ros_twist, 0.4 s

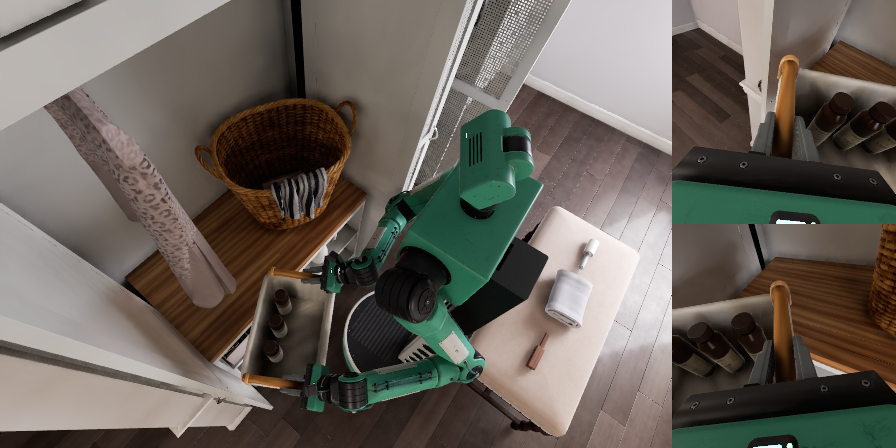R 364 278 530, 75 45 -49, 52 -86 1, 23. L 204 560 529, 75 42 -50, 49 -87 1, 23. Camera 62 574 1636, 27 -40 -87, -79 -61 3

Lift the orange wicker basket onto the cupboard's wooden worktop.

right_twist: {linear: {x: 0.025, y: -0.013, z: 0.012}, angular: {x: 0.00, y: 0.01, z: -0.06}}
right_gripper: {position: 0.000}
left_twist: {linear: {x: 0.043, y: -0.003, z: 0.013}, angular: {x: 0.01, y: -0.01, z: -0.06}}
left_gripper: {position: 0.000}
